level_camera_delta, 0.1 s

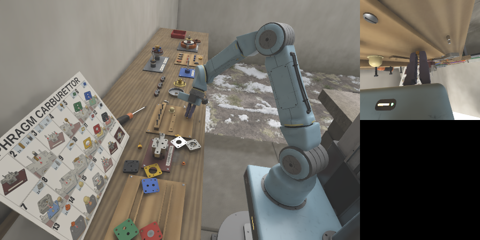R 87 552 773, -28 83 -48, 86 0 -50, 5. Camera 579, 5 60 80, 100 -8 0

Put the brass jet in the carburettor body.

R501488498506496497495
